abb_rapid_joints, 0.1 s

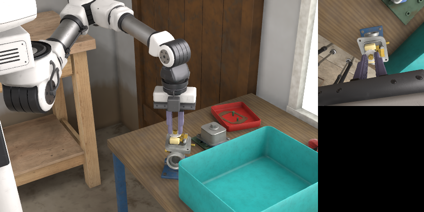R joints -48 109 89 129 74 79 -132, 588 -116 134, 0 0 -100, 78 -62 0, 17. Torso joints 619. Base. Camera 25 -997 758, 44 76 -47, 86 -52 -3
MoveAbsJ [-47.8,108.8,88.9,129.4,74.3,78.9,-131.8], vmax, fine, tool0;
g_MoveTo 17.0;
Set_torso [619.4];
Set_base [0.0,0.0,0.0];

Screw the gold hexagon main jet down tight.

MoveAbsJ [-47.8,108.8,88.9,129.3,74.3,79.0,-131.3], vmax, fine, tool0;
g_MoveTo 8.0;
